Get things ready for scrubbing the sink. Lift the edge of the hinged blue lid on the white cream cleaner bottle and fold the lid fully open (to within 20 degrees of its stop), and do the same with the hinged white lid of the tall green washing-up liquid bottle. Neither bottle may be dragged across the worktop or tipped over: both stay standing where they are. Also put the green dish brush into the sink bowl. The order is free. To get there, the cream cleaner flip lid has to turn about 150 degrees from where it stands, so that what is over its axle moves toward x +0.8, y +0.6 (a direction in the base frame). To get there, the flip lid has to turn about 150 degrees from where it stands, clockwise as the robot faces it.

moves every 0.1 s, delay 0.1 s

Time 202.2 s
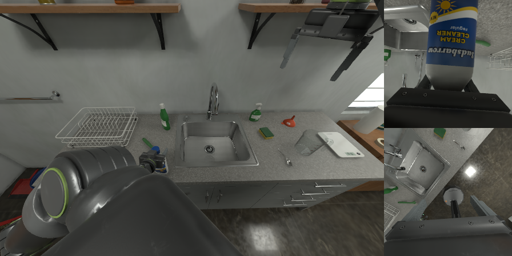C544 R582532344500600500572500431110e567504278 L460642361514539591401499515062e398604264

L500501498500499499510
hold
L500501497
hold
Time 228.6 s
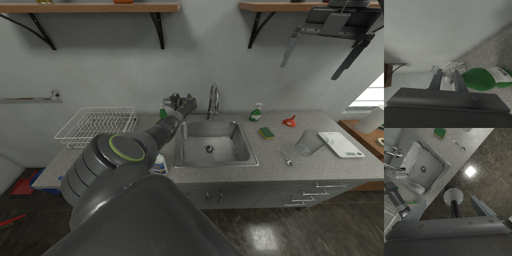C544 R582532344500600499572500431110e565503277 L456623444417526549522596486029e472598350

hold
hold
hold
L503500496
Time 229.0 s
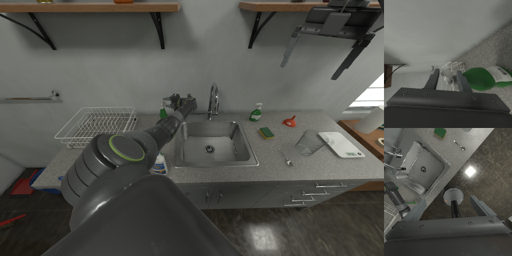C544 R582532344500600499572500431110e566503276 L456624444417527549523596485042e472598350

L505502495
L506503498
L506504501
L506505502
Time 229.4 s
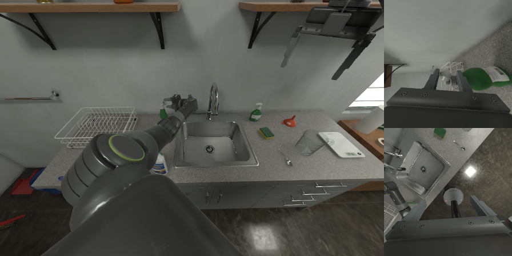C544 R582532344500600499572500431110e566503276 L458626444417527549523596486042e476596351

L505506501
L504506500
L503505498
L502502496
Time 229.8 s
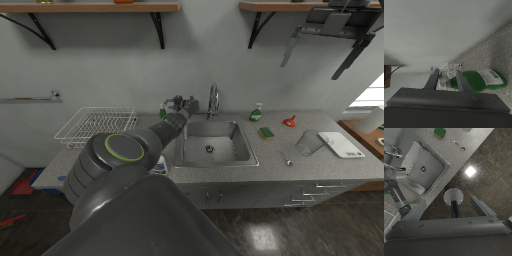C544 R582532344500600499572500431110e566503276 L460630447417527549523596486042e484589353

L501499494
L501493493e501501500
L504489491e491514495
L511485486e490521492
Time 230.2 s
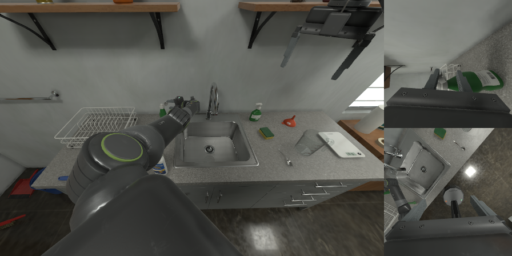C544 R582532344500600499572500431110e565503276 L461630447417527549523596486042e486587354

L518484482
L515488486
L507493492
L502496496
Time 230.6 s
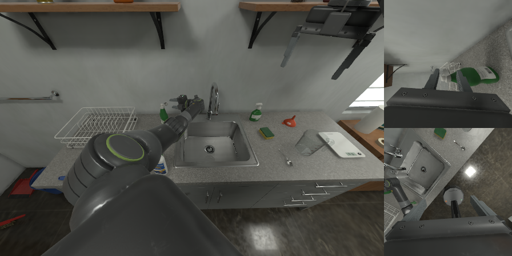C544 R582532344500600499572500431110e567504277 L468625442417528549523596485042e482596350

hold
hold
hold
hold
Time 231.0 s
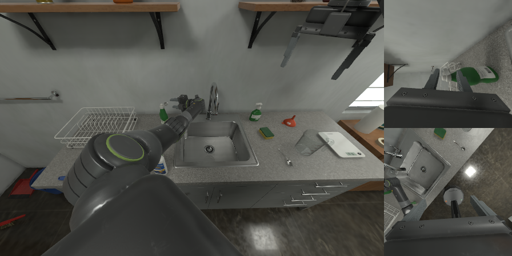C544 R582532344500600499572500431110e566504277 L468625442417527549523596485042e482596349

hold
L499497496
L499496495
hold
hold
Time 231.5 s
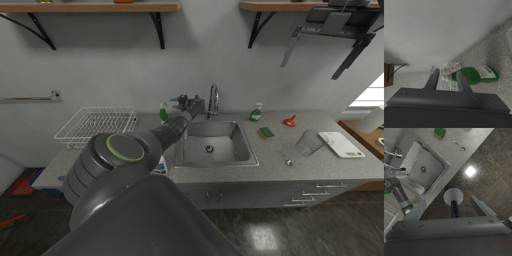C544 R582532344500600499572500431110e566504277 L468624442417527549523596485042e481597349

hold
hold
L501493497496502499500
L502489496492505498500
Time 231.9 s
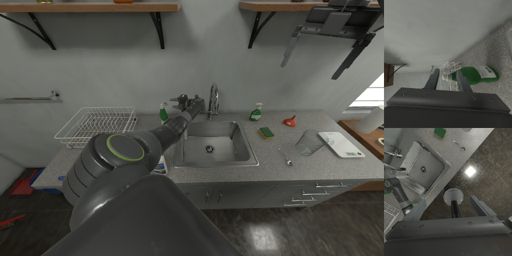C544 R582532344500600499572500431110e566504277 L469623442418529549523596483042e480597349

L501488495489507497500
L499489495486509497500
L498491494485510497500
L498493492485510497503
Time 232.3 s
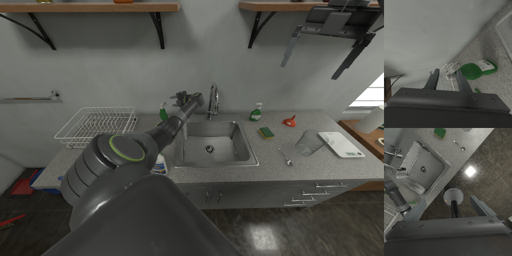C544 R582532344500600499572500431110e566504277 L469619440426543552524589461042e471600348

L498495491485511497500
L497497490485511497500
L496498488486512498500
L495500486486512498500
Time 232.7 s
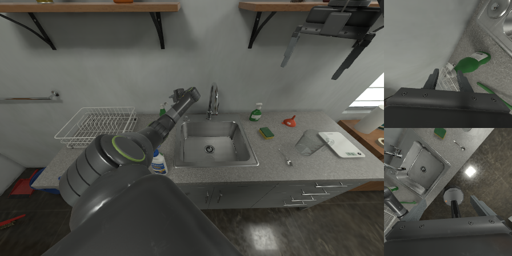C544 R582532344500600499572500431110e566504277 L468618437438558553518576438045e460600348

L494503484486512498500
L493504484486512498500
L492506482486513499500
L491508480487513499503
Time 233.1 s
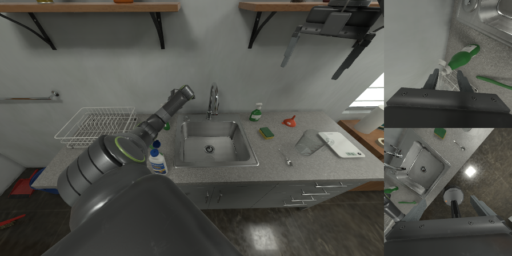C544 R582532344500600499572500431110e567504277 L465621430449570550506561421045e448599346

L490510478487513499500
L489512477487514499504
L487514475488514499500
L485516474488514499500
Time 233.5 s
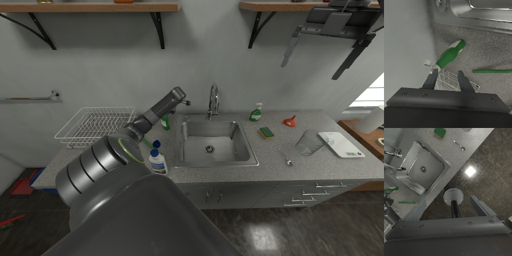C544 R582532344500600499572500431110e567504277 L461626422459579546491546412049e437598344

L484518473488514500500
L483520472488514500500
L481522471488515500500
L480523471489515500500
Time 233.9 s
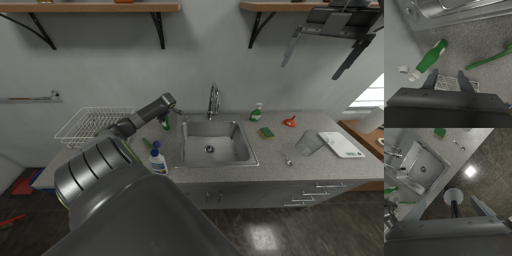C544 R582532344500600499572500431110e567504277 L453636409469587537468527409049e418592336

L478525471489515501500
L477526472489515501500
L476527473489515500500
L475528474489515500500
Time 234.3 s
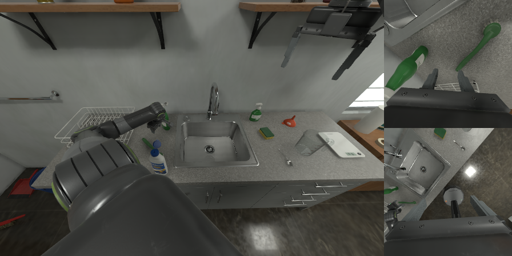C544 R582532344500600499572500431110e567504277 L443648397476593529447512416049e406587328

L476527477489513500500
L479524481491511500500
L485520487494508500500
L490516491496506499500
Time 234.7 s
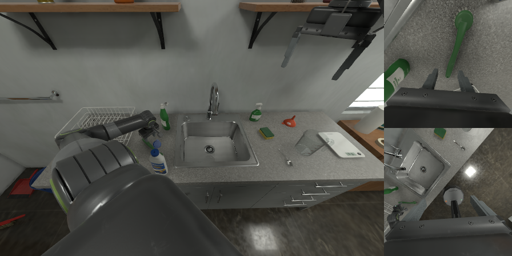C544 R582532344500600499572500431110e568504277 L434659390480596520433501425049e401586323

L495510494497503499500
L498504496
L500500498
hold
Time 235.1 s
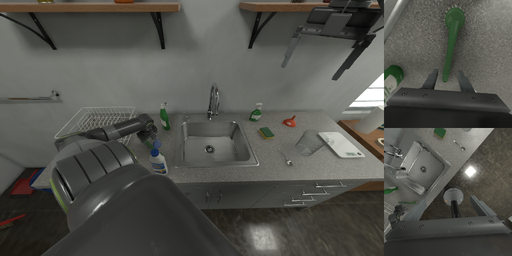C544 R582532344500600499572500431110e567504277 L432663389481597517431500427049e401587322

hold
L500499498500501500500
L500500499
L499508499
L499516499500501500500
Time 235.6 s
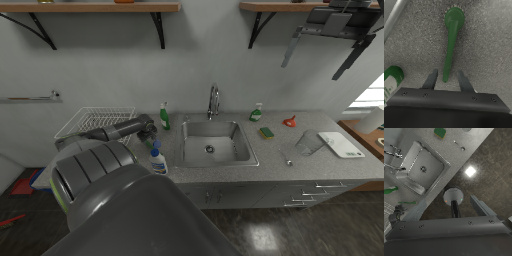C544 R582532344500600499572500431110e567504277 L432664389482597517431500428049e402589321

L500521500500502500500
L500521500501502500500
L500519499501502501500
L500514499
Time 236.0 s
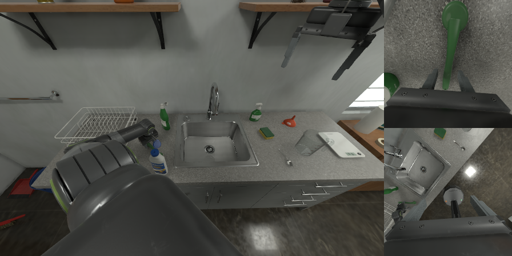C544 R582532344500600499572500431110e567504277 L432674389482597518429500430049e406597319

L500511499
L499509499500500500500
hold
L500500499
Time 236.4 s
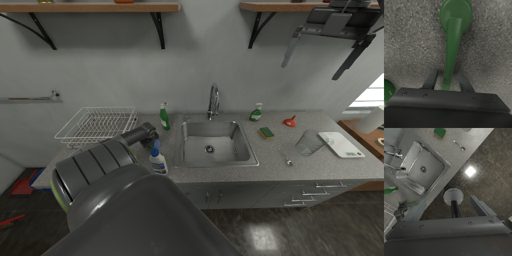C544 R582532344500600499572500431110e567504277 L432678389482597518428499430049e408600318

hold
L500498499500500500460
L500498499500500500460
L500499498500500500460
L500499498500500500460
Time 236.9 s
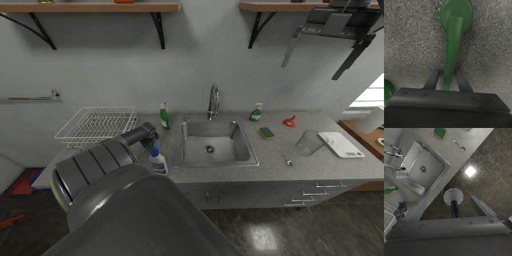C544 R582532344500600499572500431110e567504277 L432678389482597518428499430030e409600318

L500499498500500500471
hold
L500496499
L500491499
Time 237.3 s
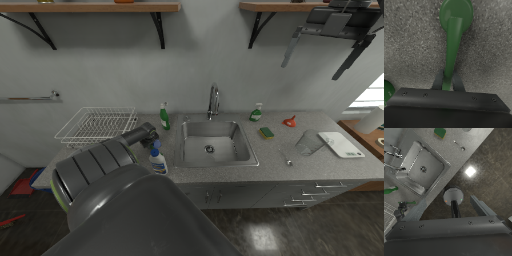C544 R582532344500600499572500431110e567504277 L432678389482597518428499430021e409600318

L500484498
L500478498
L500478498
L500482499
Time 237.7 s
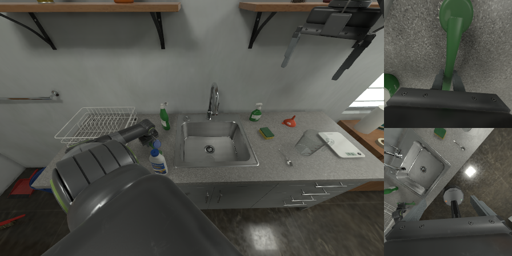C544 R582532344500600499572500431110e567504277 L432671389482597518428499430021e406596319

L500489499
L500495498
L500498498
hold
hold
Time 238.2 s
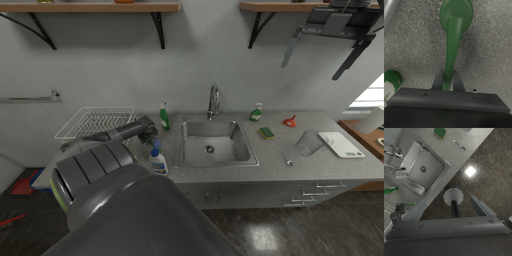C544 R582532344500600499572500431110e567504277 L432668389482597518428499430021e404592321

hold
hold
L500499500
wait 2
L500499499
hold
L501498499
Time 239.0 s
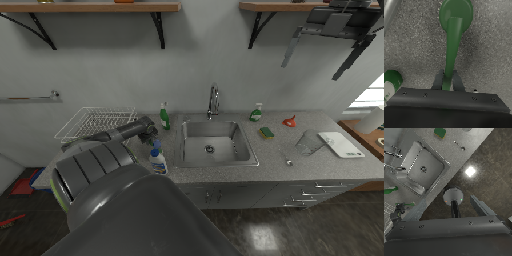C544 R582532344500600499572500431110e567504277 L432668390482597518428499430021e404592321

L509494503498498499500
L519490508494496497500
L530491513490493496500
L540494516487491496500
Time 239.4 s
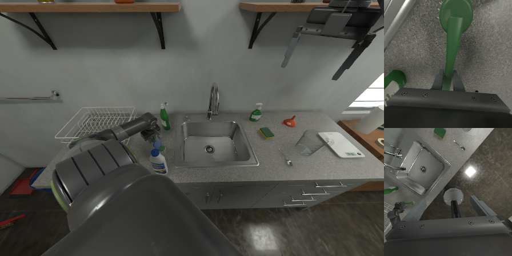C544 R582532344500600499572500431110e568504277 L440665394484598508433496426021e412595328

L547496516486490496500
L550496513487489497500
L551495509488489498500
L551494506489490499500
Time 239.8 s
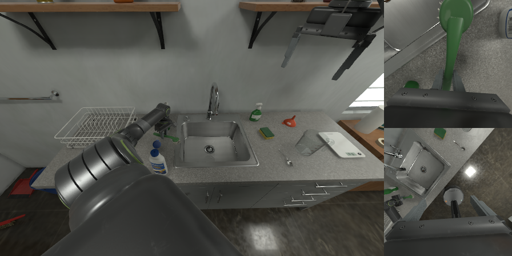C544 R582532344500600499572500431110e567504276 L461664400490598486445482418021e437601340

L551494502490491499500
L552495498492491500500
L552497494495491502500
L551500491499491503500
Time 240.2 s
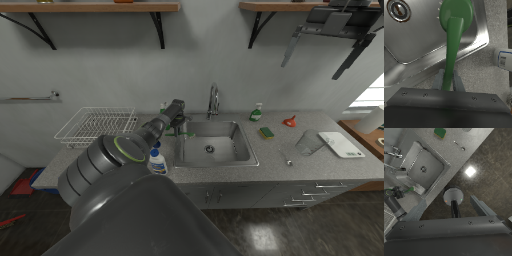C544 R582532344500600499572500431110e567504277 L484663401492596472457471414021e461600348

L549506489502492504500
L546511486505493505500
L543517484509494506500
L540523484512495506500
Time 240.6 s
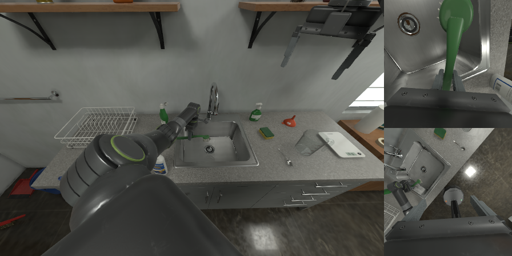C544 R582532344500600499572500431110e566504277 L504668396487597478469475408021e475605344

L535530485513496506500
L531535487514497507500
L526539489514498506500
L521540492513499505500
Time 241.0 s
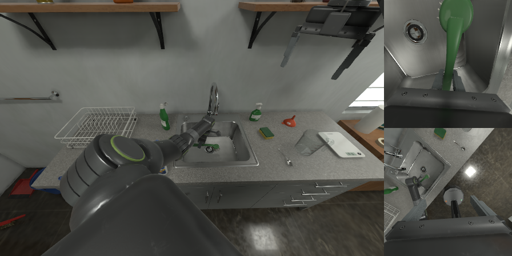C544 R582532344500600499572500431110e566504277 L517682391479598494475489404021e485610337

L513533495509500503500
L506522497506500501500
L500510498
hold
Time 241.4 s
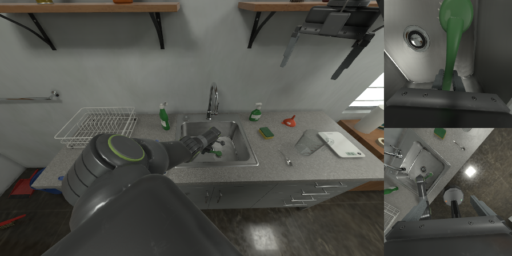C544 R581532344500600499572500431110e566504277 L522696390475597506476500403021e498608334

L499497497500500500500
hold
hold
hold
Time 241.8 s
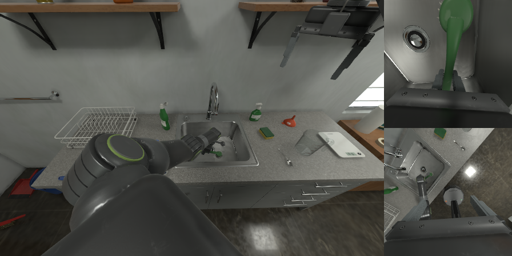C544 R582532344500600499572500431110e566504277 L523696390475597506476500403021e499607334

hold
R499502494 L498498497e504497503
R498508493e500507500 L498503497e504502503
R499516493e499514500 L498511496e504510503
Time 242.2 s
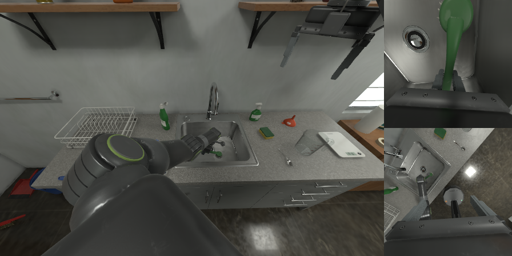C544 R582532344500600499572500431110e566503277 L522696390475597506476500403021e499607334

R499523494e499518500 L499519497e510508506
R500528494e501524501 L499524497e518501510
R500526494e503527502 L500521497e512508507
R500525493e504527502 L499518497e504517502
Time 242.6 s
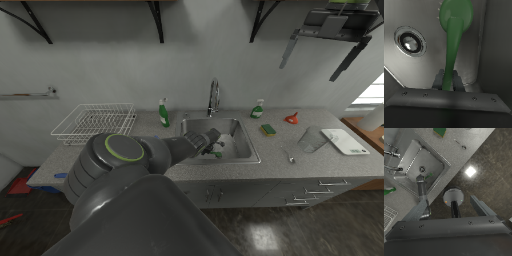C544 R582533344500600499572500431110e564502276 L523698390475597506476499403021e503602336

R499523492e504527502 L498518496e501521500
R498523492e504527502 L498517496e501520501
R498520492e504525501 L498514496e494528497
R499514493e506525502 L498508496e489530494
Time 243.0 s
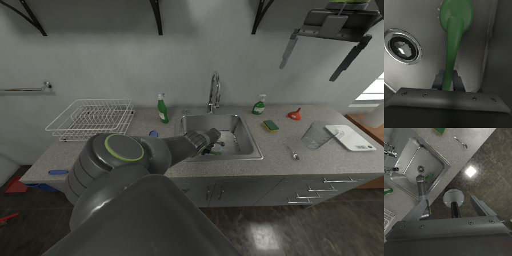C544 R581533344500600499572500431110e564502276 L523697391475597506476500403021e501604336

Re507516503 Le495514497
hold
hold
hold
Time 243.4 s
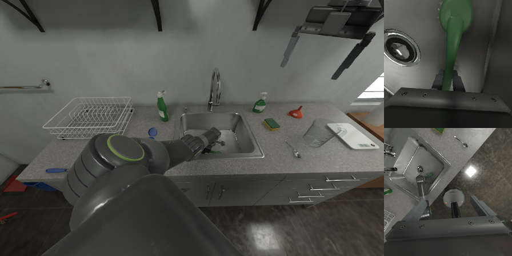C544 R582532344500600499572500431110e565503277 L522696390475597506476500403021e499607334

hold
L499500496
L498502495
L498501495
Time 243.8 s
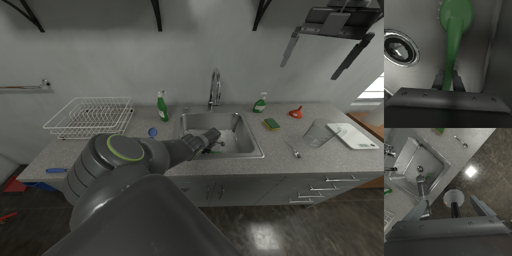C544 R582532344500600499572500431110e566503277 L522697390475597506476500403021e500606335

L498500495500500500527
L499498496
hold
hold
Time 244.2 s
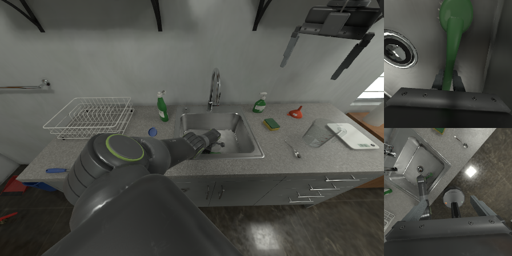C544 R581532344500600499572500431110e566503277 L522698390475597506476499403027e501604335

hold
hold
hold
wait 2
L498486497
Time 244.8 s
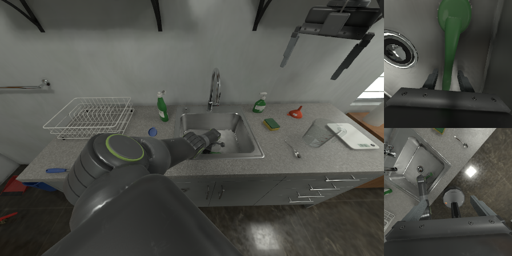C544 R581532344500600499572500431110e566503277 L523698390475597506476499403048e501604335

L499472497
L499459495
L501449496
L502445497
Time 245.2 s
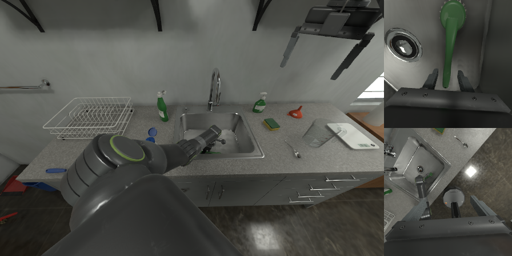C544 R581532344500600499572500431110e566503277 L523685389475597506476500403048e490614330

L503445497
L504446497
L505447498
L504456498
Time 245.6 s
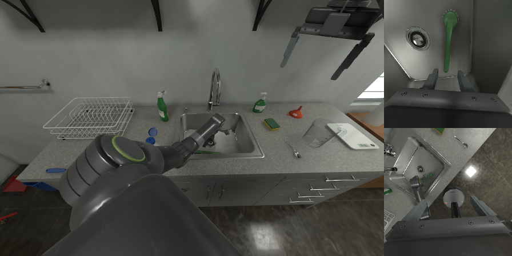C544 R582532344500600499572500431110e566503277 L524662389475597506476500403048e487613332

L503468498
L501483497
hold
hold
